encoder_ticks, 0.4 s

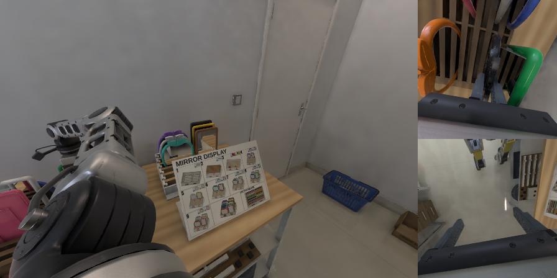R joints 127 37 -90 113 -54 98 -101, 323 -109 405, 0 0 -100, 0 100 0, 110. L joints 127 78 77 49 69 78 48, -71 757 175, 0 -1 -100, 11 99 -1, 15. Torso joints 477. Base. Head 55 25. Camera 93 76 563, 52 74 -42, 82 -57 0
3489,2466,1023,3330,1431,3165,893,110,3493,2940,2922,2605,2830,2932,2592,15,477,0,0,2048,2675,2332

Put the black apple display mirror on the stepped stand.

3489,2467,1023,3330,1430,3165,893,110,3501,2889,2759,2657,2935,3044,2548,0,477,0,0,2048,2674,2332
